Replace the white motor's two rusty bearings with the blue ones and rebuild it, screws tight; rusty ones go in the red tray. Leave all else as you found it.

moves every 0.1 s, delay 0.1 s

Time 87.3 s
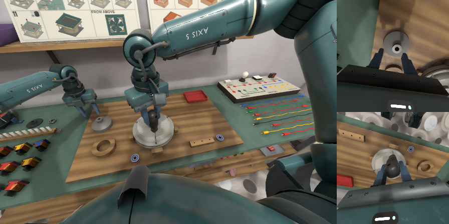C544 R487570313500600499430500428033e561497313 L404601349499600500595500531050e389540276

R501503501500442500500
R500503501500442500500e503514507
R501503502499442500500
R501503502499442500500
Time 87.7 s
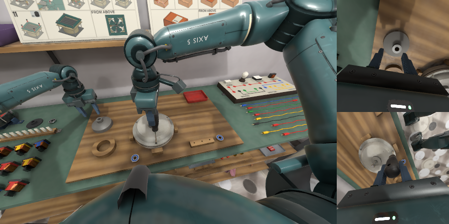C544 R488570313501600500509500400033e562504317 L404601349499600500595500531050e389540276

R500503501500442500500
R500503501500442500500e501512504
R500503501500442500500
R500503501499442500500
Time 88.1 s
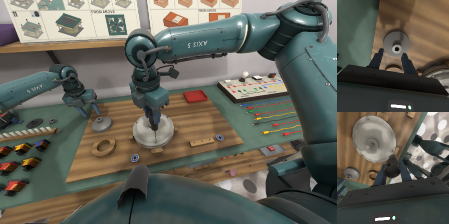C544 R488570314500600500581500441033e563509319 L404601349499600500595500531050e389540276

R500503501499442500500
R500503501499443500500e501512504
R500503501500442500500
R499503500500442500500
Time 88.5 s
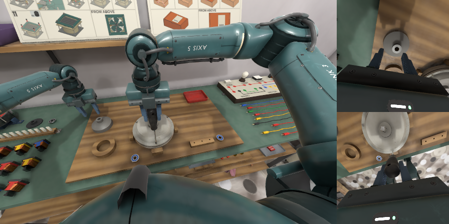C544 R487570314500600500598500522033e563514321 L404601349500600500595500531050e389540276

R499503500500445500500
R500503501500465500500
R500503501500487500500e500500500
hold
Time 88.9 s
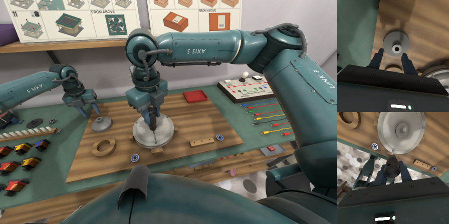C544 R487570314499600500566501575033e563519322 L404601349499600500595500531050e389540276

hold
R500497500
R500492500500504500500
R500492500500524500500
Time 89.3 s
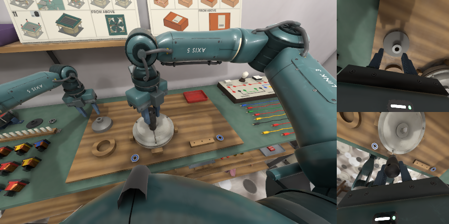C544 R487569314499600500566501575033e563517322 L404601349500600500595500531050e389540276

R501496500500545500500
R501499500500555500500e501490497
R501500500500557500500
R501500500500557500500e501488496
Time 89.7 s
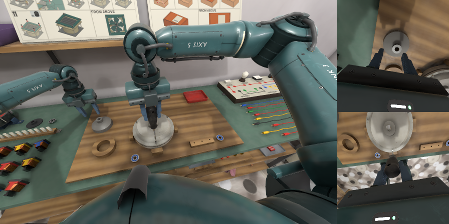C544 R487568314500600500598500519033e563514321 L404601349499600500595500531050e389540276

R501500500500557500500
R500499500500557501500e501486495
R500500499500558501500
R501500499500557500500
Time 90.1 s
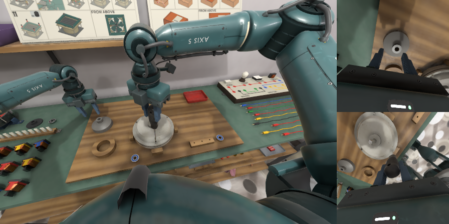C544 R488568314500600500579500439033e563509319 L404601349500600500595500531050e389540276

R500500499500558500500e498487494
R499499499500557500500
R500499499500557500500
R500500499500558500500e498484492
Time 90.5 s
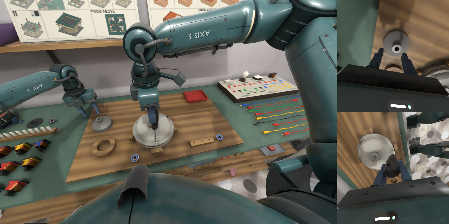C544 R487568313500600500505500400033e563503316 L404601349500600500595500531050e389540276

R500500499500557500500
R499500500500557500500
R499500500500557500500e495484490
R499500500500557500500
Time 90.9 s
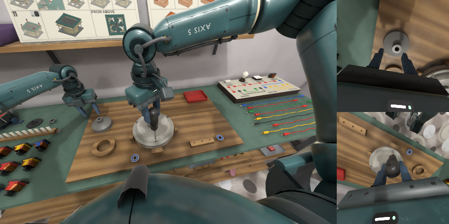C544 R487568313500600499428499431033e562497313 L404601349500600500595500531050e389540276

R499499500500558500500
R499499500500558500500
R499500500500557500500e492481487
R500500500500557500500
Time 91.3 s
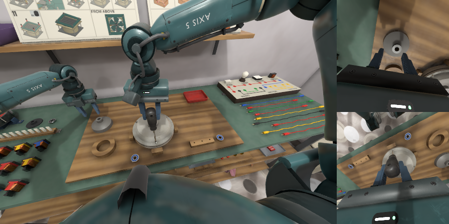C544 R487568313499600499400499509033e559490308 L404601349499600500595500531050e389540276

R500500500500553499500
R500505500500534499500
R500509501500509500500
R500507500500478500500
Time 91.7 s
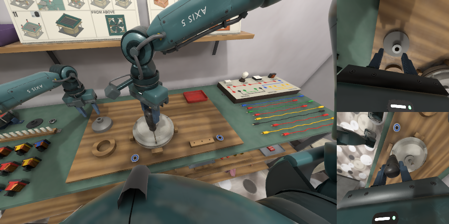C544 R487569314500600500424500565033e556484304 L404601349500600500595500531050e389540276

R501503500500455500500
R501502500500444500500
R501502500499442500500
R501502500499442500500e507517512
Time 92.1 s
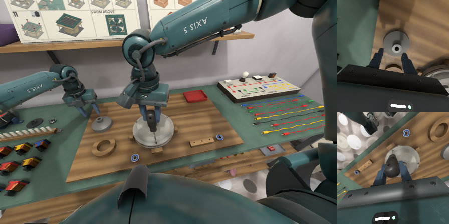C544 R487570313500600499400500506033e558489308 L404601349499600500595500531050e389540276

R501502500500441501500
R501502500500441501500
R501502501500441500500
R501502501499441500500
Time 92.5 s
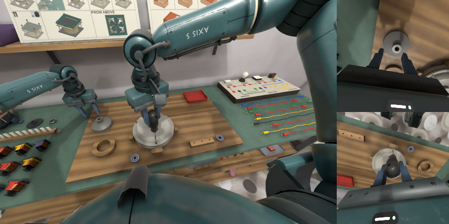C544 R487570313500600500430500429033e560496313 L404601349499600500595500531050e389540276

R501502501500442500500e504515507
R501502501500442500500
R500502501500441500500
R500502501500441500500e502514507
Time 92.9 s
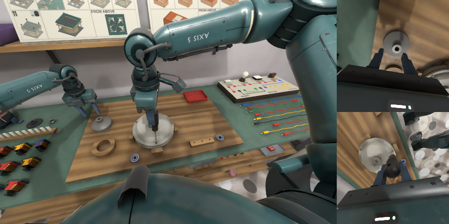C544 R488570313500600500508500400033e562502316 L404601349499600500595500531050e389540276

R500502502500442500500
R500502502500441500500
R500502502500442500500
R500502501500441500500e501512504
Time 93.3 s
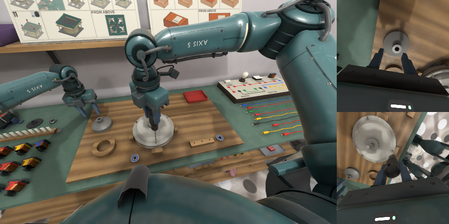C544 R487570314500600500581500441033e563509319 L404601349499600500595500531050e389540276

R500502501500441500500
R499502501500441500500
R499502501500442500500
R499502501500442500500e500510503
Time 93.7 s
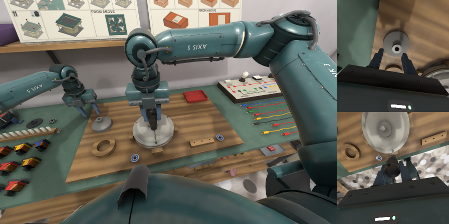C544 R487570314500600500597500522033e563513320 L404601349499600500595500531050e389540276

R500502501500445500500
R500502501500465500500
R500502501500487500500
hold
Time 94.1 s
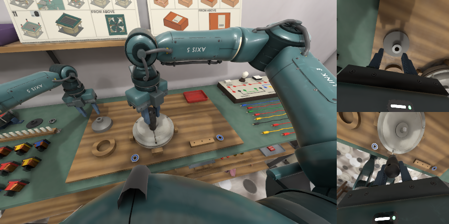C544 R487570314500600500567501575033e563517321 L404601349499600500595500531050e389540276

hold
R500497500
R500492500500503500500
R501492500500523500500
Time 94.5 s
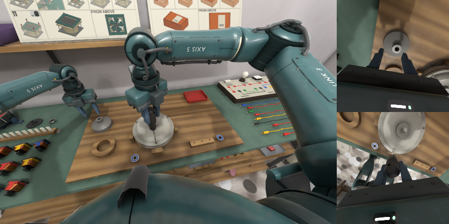C544 R487569314500600500566501575033e562517321 L404601349500600500595500531050e389540276

R501496500500545500500e502489497
R501500500500555500500e502487496
R501500500500558500500
R501500499500557500500
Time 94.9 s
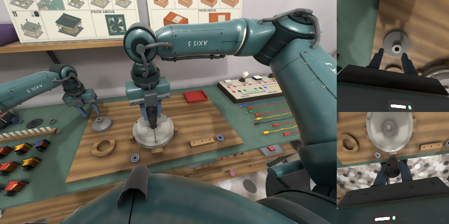C544 R487568314500600500598500520033e563513320 L404601349499600500595500531050e389540276

R500499500500558500500e500487495
R500500500500558500500
R500499499501557500500
R500500499500558500500
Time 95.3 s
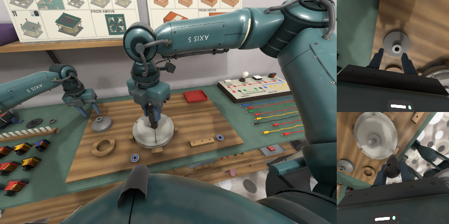C544 R487567314500600500579500438033e563508318 L404601349500600500595500531050e389540276

R500500499500557500500e499485494
R500500500500558500500
R500499499501557500500
R500499499500558500500e498484491
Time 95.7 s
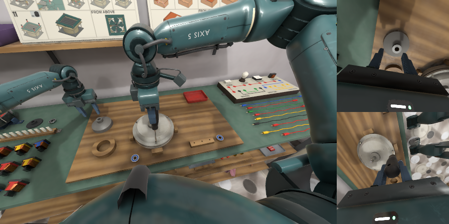C544 R488568314500600499505499400033e562502316 L404601349500600500595500531050e389540276

R499500499500557500500
R499500500500557500500
R499500500500557500500
R499499500500558500500e495482488
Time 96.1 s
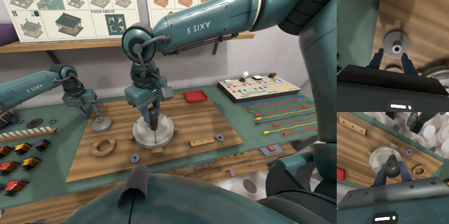C544 R487568313500600499428499431033e561496312 L404601349500600500595500531050e389540276

R499499500500558500500
R500499500500557500500
R500500500500556500500
R500500501500557499500e490481484
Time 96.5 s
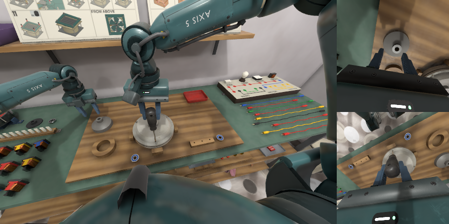C544 R487567313499600499400499509033e559488307 L404601349500600500595500531050e389540276

R499501501500554499500
R499505500500533500500
R500509500500508500500
R501507500500478500500
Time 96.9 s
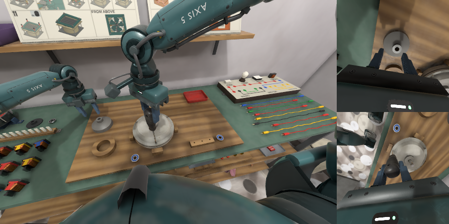C544 R487569314499600499424500565033e555482302 L404601349500600500595500531050e389540276

R500503499500455500500
R501502499500444501500
R501502500499441501500
R501502500499441500500
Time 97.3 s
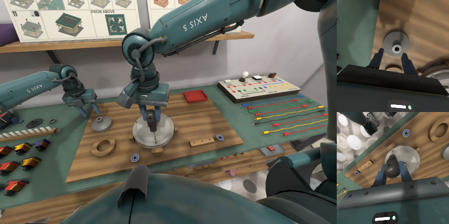C544 R487570313500600500400500506033e557487307 L404601349499600500595500531050e389540276

R500502500500441500500e506517512
R501502500500442501500
R501502501499442501500
R501502501499442500500e505517510
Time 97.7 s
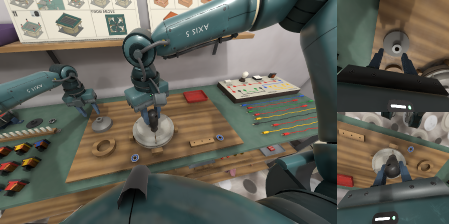C544 R487570313500600500430500428033e560495312 L404601349499600500595500531050e389540276

R500502501500442500500
R500502500500441501500
R501502501499441501500e504516508
R500502501499442500500
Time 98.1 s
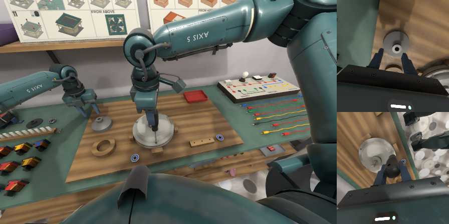C544 R487570313501600500508500400033e562501316 L404601349499600500595500531050e389540276

R500502501499441500500
R500502501499441500500
R500502501499442501500e503513505
R500502501500441500500
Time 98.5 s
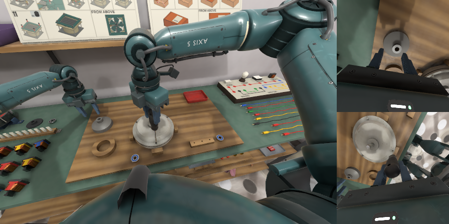C544 R487570314500600500581500441033e562508318 L404601349499600500595500531050e389540276

R500502500500442500500
R500502501499441500500
R500502501499441500500e501512504
R500502500500442500500
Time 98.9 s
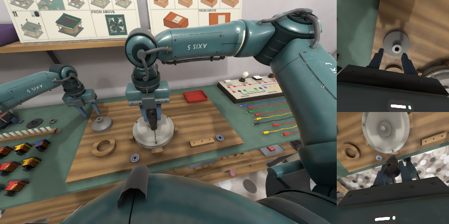C544 R487570314500600500597500522033e563513320 L404601349499600500595500531050e389540276

R499502500500445500500
R500502501500465500500
hold
hold
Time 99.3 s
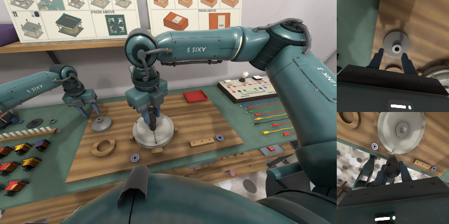C544 R487570314499600500566500575033e563516321 L404601349499600500595500531050e389540276

R500502501500499500500
hold
hold
R500497500
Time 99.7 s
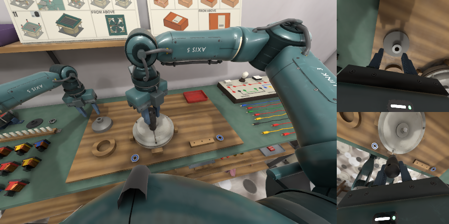C544 R487570314500600500566500575033e563517321 L404601349499600500595500531050e389540276

R500492500500504500500
R501492501500524500500
R501496501500545500500e501488496
R501499500500555500500e501486495
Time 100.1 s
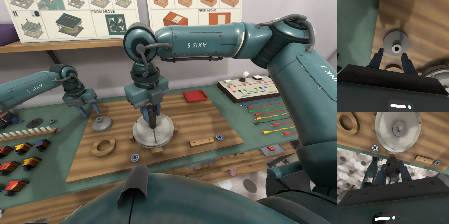C544 R487568314500600500582500558033e563515321 L404601349500600500595500531050e389540276

R501500500500557500500
R500500499500557501500
R501500499500557500500e500487495
R501499499500557500500
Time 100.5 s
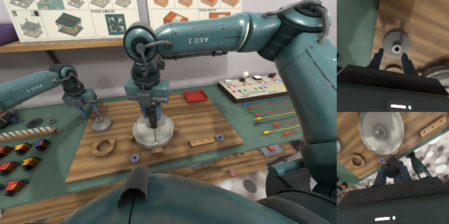C544 R487567314500600500597500476033e563510319 L404601349500600500595500531050e389540276

R500499500500557500500
R500500499500558500500e499486494
R500500499500557500500
R500500499500557500500
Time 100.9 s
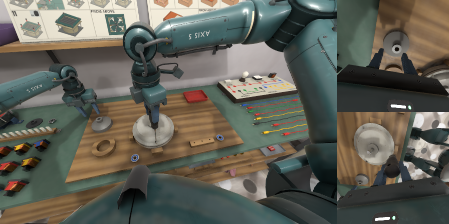C544 R488567313500600499546499411033e563504317 L404601349499600500595500531050e389540276

R499500500500558500500e497484492
R499500500500558500500
R499499499501557500500
R500499499500557500500
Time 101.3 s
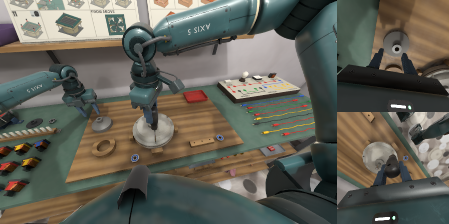C544 R487567313500600499463499407033e562498314 L404601349500600500595500531050e389540276

R500499500500557500500e495482489
R499500500500557500500
R499500500500557500500
R499500500500558500500e492483486
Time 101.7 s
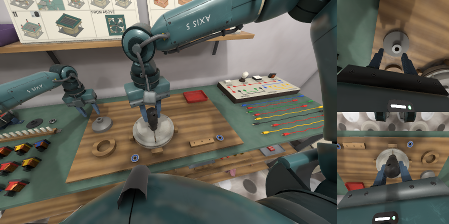C544 R487568313500600499406499467033e560491309 L404601349500600500595500531050e389540276

R500499500500557499500
R500499500500557499500
R500501501500553500500
R500506501500534500500
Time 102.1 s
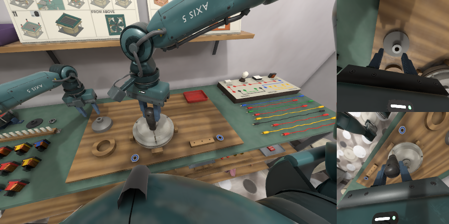C544 R487567314500600499413500549033e556483303 L404601349500600500595500531050e389540276

R500509500500509500500
R500507499500478500500e501507506
R500503499500455500500e507513512
R501502500500444500500
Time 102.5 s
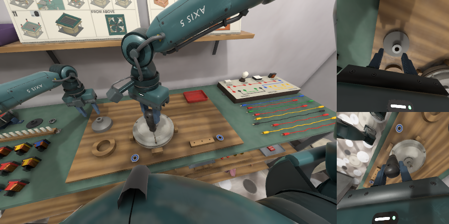C544 R487569314500600500412500547033e554482302 L404601349499600500595500531050e389540276

R501502500499441500500
R501502500499441500500
R501502500499442501500e508517513
R501502500499441501500
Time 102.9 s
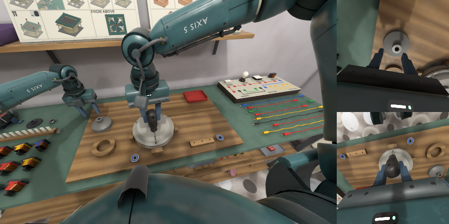C544 R487569313500600500407500464033e558490309 L404601349499600500595500531050e389540276

R501502500500442500500
R501502500500441500500
R501502501499442500500
R501502501499442500500e505516509
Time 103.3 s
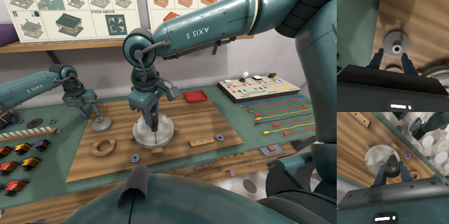C544 R487570313500600500466500406033e561497313 L404601349500600500595500531050e389540276

R501502501499442500500
R500502501499441500500
R500502501499441500500e503515507
R500502501499441500500
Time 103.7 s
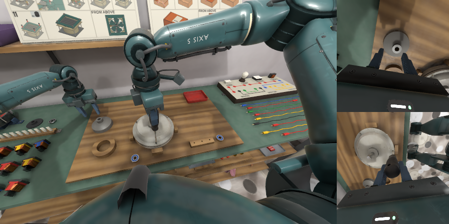C544 R487570314500600500549500413033e562504317 L404601349499600500595500531050e389540276

R500502501500442500500
R500502501500442500500
R500502501499442500500e502512504
R500502501499442500500
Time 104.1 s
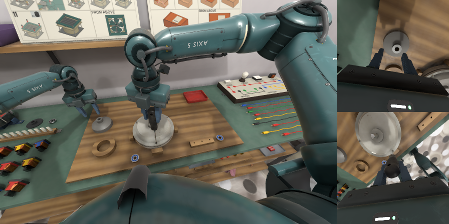C544 R487570314500600500598500480033e563509319 L404601349499600500595500531050e389540276

R500502501500441500500
R500502500500441500500
R500502500500446500500
R500502501500465500500e500506502
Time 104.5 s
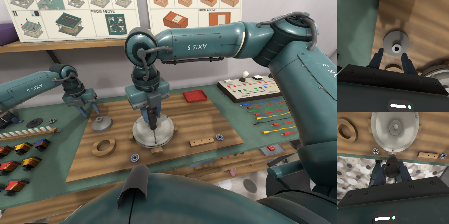C544 R487569314499600500580500560033e563514321 L404601349500600500595500531050e389540276

R500502501
R500502501500497500500
hold
hold
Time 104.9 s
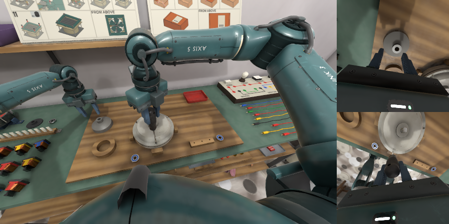C544 R487570314499600500566500575033e563515321 L404601349499600500595500531050e389540276

R500497500
R500492500500504500500
R501492500500524500500
R501496500500545500500
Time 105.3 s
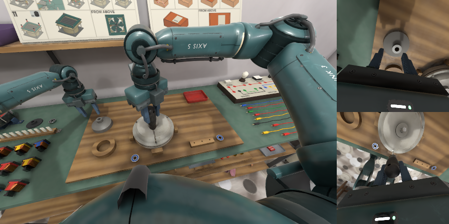C544 R487568314499600500570501571033e563515321 L404601349500600500595500531050e389540276

R501499501500555500500e501486495
R501500500500557500500
R500500500500557500500
R500500499500557501500
